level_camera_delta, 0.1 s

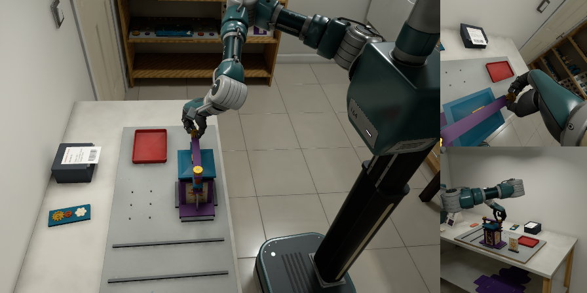R -33 680 726, -1 100 -1, -68 0 73, 18, tips 16 30 124, 24 63 125, 6 63 125, -10 40 59, -21 40 53. Base. Camera 916, 4 71 70, 100 -6 0

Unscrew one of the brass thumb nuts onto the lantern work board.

R501499501500442500485t501512497i499494498m500494498r500501498l500501499 B500500500
